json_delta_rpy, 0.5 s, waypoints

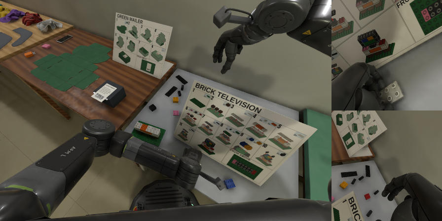R 460 -220 362, 0 1 -100, 100 0 0, 45, tips 15 17 124, 24 76 126, 7 77 125, -10 40 66, -22 39 59. L 231 -142 -4, -9 0 -100, -87 49 8, 17, tips 17 -24 106, 18 -67 106, 6 -44 73, -10 -40 65, -21 -39 58. Base. Camera 86 -7 634, 58 -4 -81, -7 -100 0

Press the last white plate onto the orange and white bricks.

{"right": {"position": {"x": 0.4, "y": -0.4, "z": 0.0}, "rotation": {"roll": -0.2, "pitch": 0.0, "yaw": -0.4}, "thumb": {"thumb_x": 0.1, "thumb_y": 0.1, "thumb_z": 0.0}, "index": {"index_x": 0.0, "index_y": 0.1, "index_z": 0.0}, "middle": {"middle_x": 0.0, "middle_y": 0.5, "middle_z": 0.0}, "ring": {"ring_x": 0.0, "ring_y": -0.1, "ring_z": 0.0}, "little": {"little_x": 0.3, "little_y": -0.1, "little_z": -0.6}}, "left": {"position": {"x": 0.0, "y": 0.0, "z": 20.0}, "rotation": {"roll": 0.3, "pitch": 0.4, "yaw": -0.1}, "grip": 0.01, "thumb": {"thumb_x": 0.1, "thumb_y": -4.0, "thumb_z": -1.1}, "index": {"index_x": 0.6, "index_y": 6.2, "index_z": -0.4}, "middle": {"middle_x": 0.0, "middle_y": 0.0, "middle_z": -4.2}, "ring": {"ring_x": 0.1, "ring_y": -1.2, "ring_z": -4.9}, "little": {"little_x": 0.2, "little_y": -1.0, "little_z": -2.9}}, "base": {"forward": -0.1, "left": 0.1, "turn_left": 0.0}}
